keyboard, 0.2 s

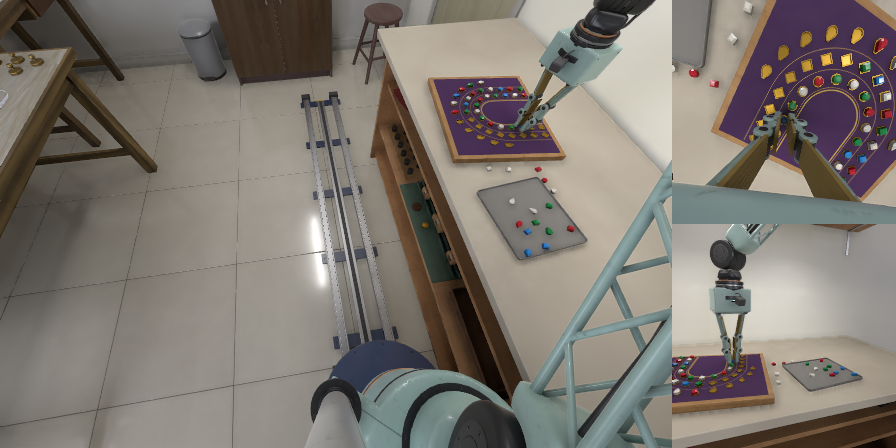R 595 577 675, 0 100 1, -39 0 92, 11. Base. Camera 625, 0 88 47, 100 0 0

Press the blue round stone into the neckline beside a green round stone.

> r20 s1 z10
